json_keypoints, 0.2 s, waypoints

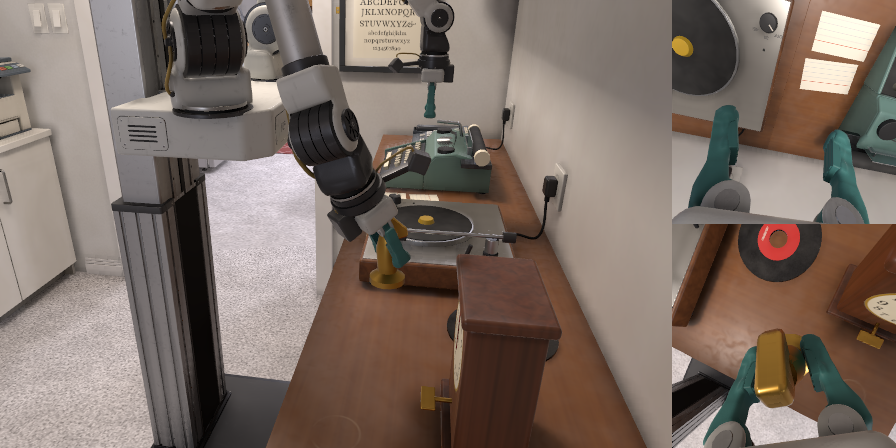R 369 -362 196, 40 30 -86, 61 -79 0, 28. L 412 221 271, 0 0 -100, 0 100 0, 72. Camera 404 -990 502, -16 90 -40, 99 17 0
{"right": {"points": [321.2, -398.7, 299.3, 354.4, -343.2, 195.4, 383.9, -381.2, 195.6]}, "left": {"points": [412.4, 220.5, 391.3, 412.5, 266.6, 271.3, 412.3, 174.6, 271.3]}}

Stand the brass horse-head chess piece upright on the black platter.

{"right": {"points": [323.8, -342.7, 300.0, 365.2, -297.6, 196.3, 377.8, -313.7, 196.3]}, "left": {"points": [412.3, 220.3, 391.4, 412.2, 266.4, 271.5, 412.2, 174.4, 271.4]}}
